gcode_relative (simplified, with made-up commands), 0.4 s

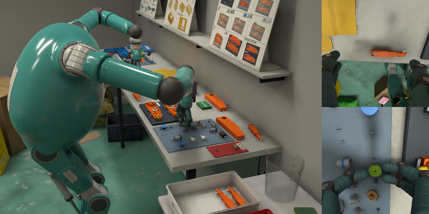R 468 -177 7, 0 -1 -100, 2 100 -1, 22, tips 0 -20 130, 12 19 131, -12 19 131. L 368 273 106, -1 0 -100, 0 -100 0, 126, tips 0 75 145, 12 -74 147, -12 -74 147. Base. Camera -22 -1415 661, 27 88 -39, 95 -30 -2

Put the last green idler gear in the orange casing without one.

T1 G91 G1 X0.0 Y0.0 Z0.0 A0.0 B0.0 C0.0 S10.2
T1 M100 (thumb) 0.0 7.2 -0.1
T1 M100 (index) 0.0 -5.1 0.1
T1 M100 (middle) 0.0 -5.1 0.1
